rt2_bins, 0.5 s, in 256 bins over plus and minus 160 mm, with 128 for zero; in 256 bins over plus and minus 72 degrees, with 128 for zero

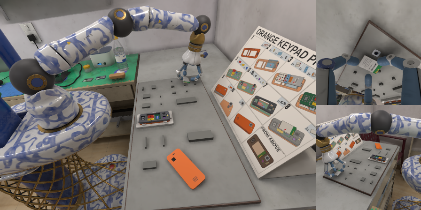R 609 167 29, -26 5 -96, -14 -99 -2, 46, tips 0 -31 132, 27 16 133, -27 15 133. Base. Camera 373 -513 453, 8 77 -63, 97 -21 -12

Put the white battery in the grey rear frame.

0 127 128 123 128 128 128 172 128 128 128 128 128 128 128 128 128 128 128 128
